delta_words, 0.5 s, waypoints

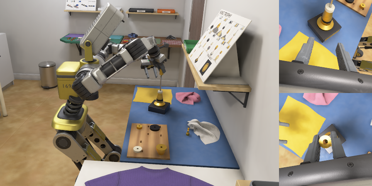R 147 486 1441, 40 87 30, 61 0 -79, 22. L 98 577 1585, 23 64 -73, -95 0 -30, 47. Base. Camera 751, 1 41 91, 100 -2 0

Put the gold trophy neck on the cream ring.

R down 12 close 7 B500500500
